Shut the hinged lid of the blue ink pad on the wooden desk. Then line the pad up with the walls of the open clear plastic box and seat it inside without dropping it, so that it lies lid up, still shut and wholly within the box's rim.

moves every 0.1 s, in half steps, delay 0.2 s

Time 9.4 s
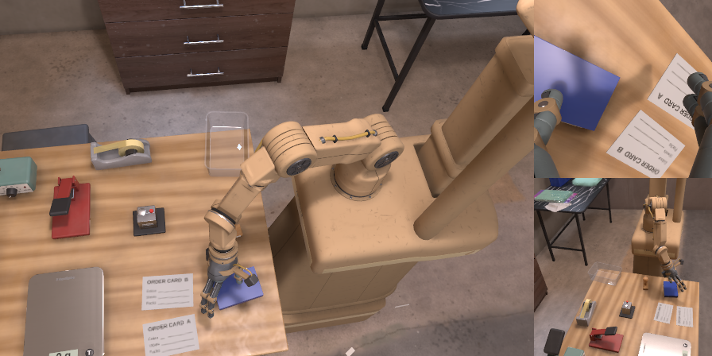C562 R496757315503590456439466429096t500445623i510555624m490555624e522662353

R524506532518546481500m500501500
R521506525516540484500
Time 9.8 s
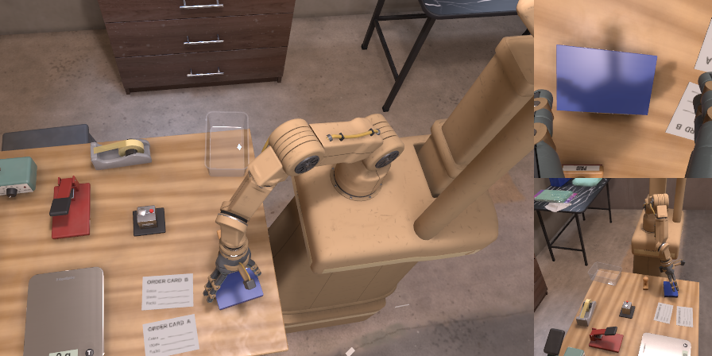C562 R502758323502596471411489457106t500436622i510563623m490563624e524659352

R503504507505510493500
R500502503
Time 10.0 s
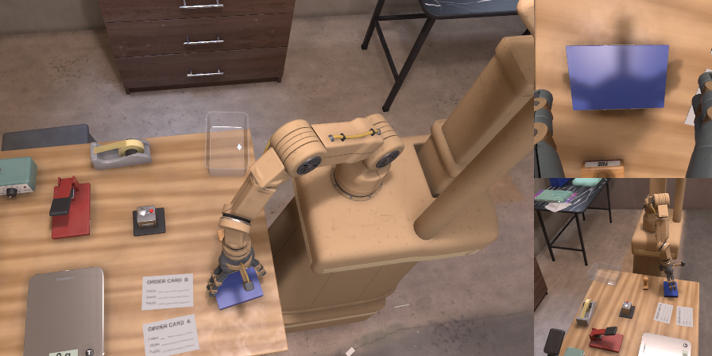C562 R503759324504597475406494466106t500436622i510563623m490562624e525658352

hold
hold
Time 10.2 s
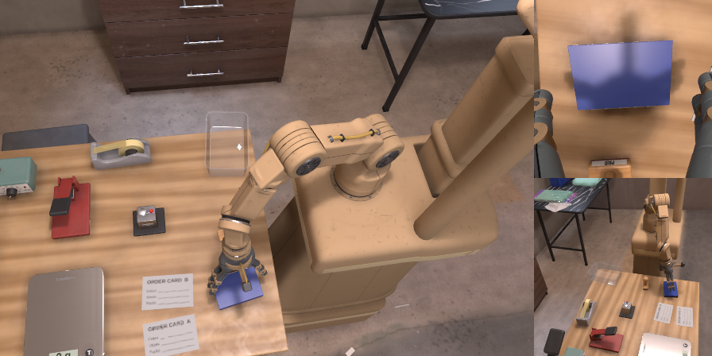C562 R503759325505597476405497468106t500436622i510563623m490562624e525658352

hold
Rt500498499i500502499m500503499
Rt500489494i500511494m500512494
Rt500478486i500522486m500522486
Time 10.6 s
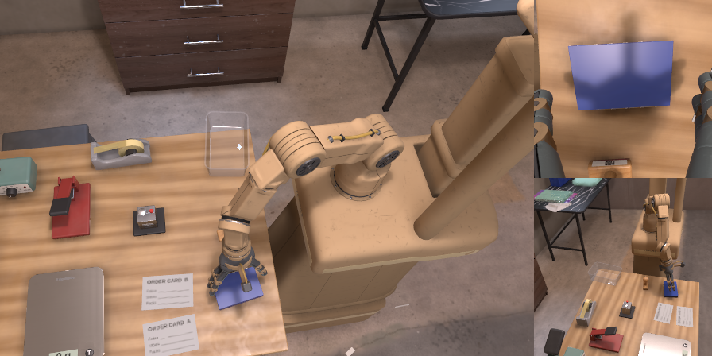C562 R503759324505597476405497468106t500436622i510563623m490562623e525659351

Rt500474480i500527480m500526480
Rt500480482i500521482m500521482
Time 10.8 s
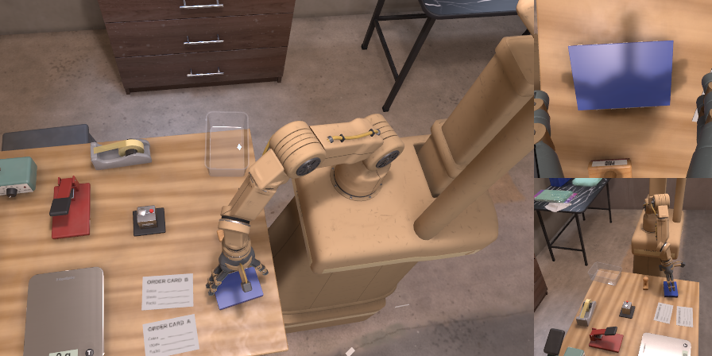C562 R503759324505597476405497468106t500431620i510568621m490568621e525659351

Ri500512488
hold
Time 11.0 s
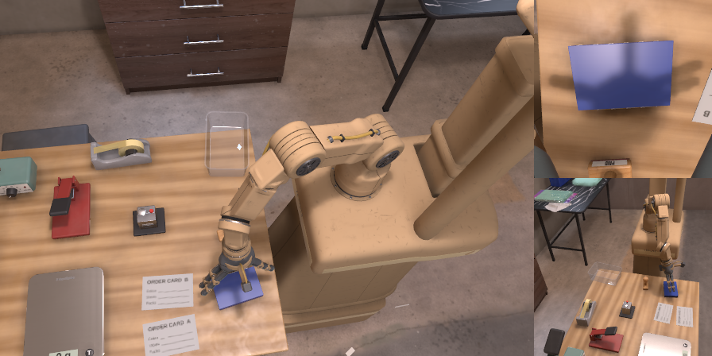C562 R503759324505597476405497468106t500419612i510581613m490580613e525659351

hold
R499502502i500503497m500501499
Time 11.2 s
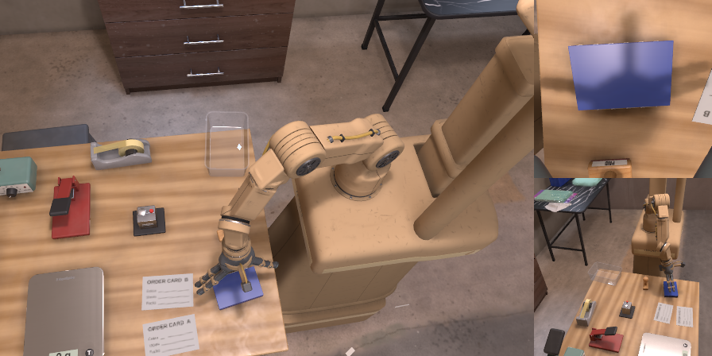C562 R503759324505597476405497468106t500408601i510590605m490591604e525659351

R499514502t500505504i500497502m500492507
R499526502t500511509i500490507m500487510
R499542502i500489508m500487509
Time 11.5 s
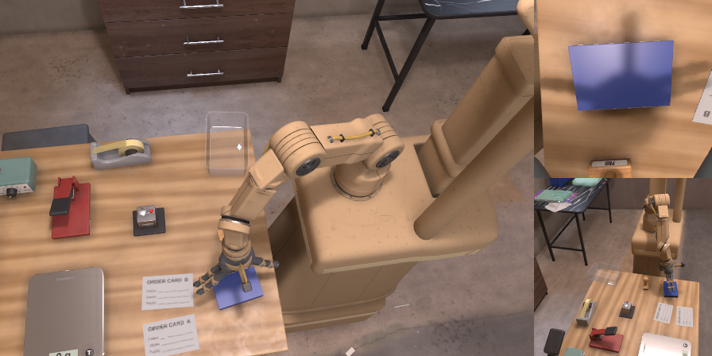C562 R503760324505597476405497468106t500408601i510591604m490593602e525659351

R500552500i500487509m500488509
R500548500i500493505m500495503
